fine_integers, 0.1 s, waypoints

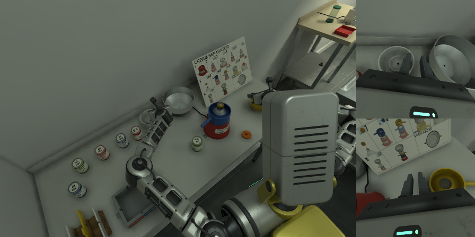R 526 -365 122, 80 -7 -60, -9 -100 -1, 14. L 708 139 109, 83 -8 -55, -10 -99 0, 24. Base. Camera 22 306 873, 58 -24 -78, -45 -89 -6
52623,-36512,12156,27792,-1334,13857,1388,70765,13868,10920,27233,-1393,14680,2406,0,0,0

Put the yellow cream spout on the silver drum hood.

52227,-39488,10720,26680,-4058,13269,1388,70768,13870,10916,27234,-1392,14680,2406,-5,1,4
